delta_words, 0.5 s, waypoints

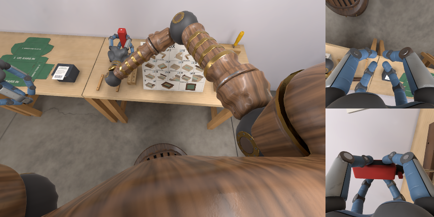R -235 514 696, 9 -4 100, -71 70 9, 49, tips 0 -37 177, 30 -7 175, -8 32 174, -36 3 177. L -529 406 238, 0 100 0, -55 0 -84, 28, tips 0 24 178, 24 0 179, 0 -24 179, -24 0 178. Base. Camera 744, 0 91 42, 100 0 0

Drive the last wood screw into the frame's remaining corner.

R up 11 tipaway 0 close 15t501529485i461510472m505461473r544490472 L right 0 open 1t500500500i500500500m500500500r500500500 B500500500
